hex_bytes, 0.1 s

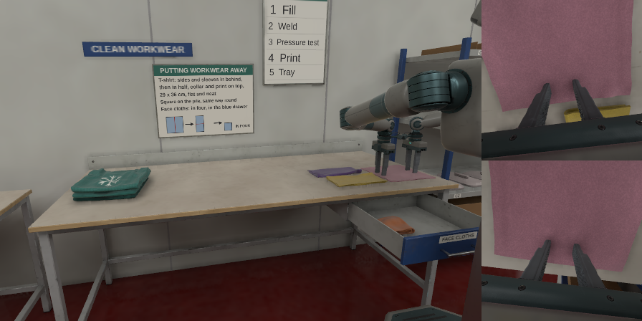R 952 469 1591, 1 100 0, -20 0 98, 44. L 761 469 1551, 0 100 0, 21 0 -98, 44. Base. Camera 1285, 0 24 97, 100 2 0

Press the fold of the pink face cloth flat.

800800800800800800A7B800800800800800800A7C800800800
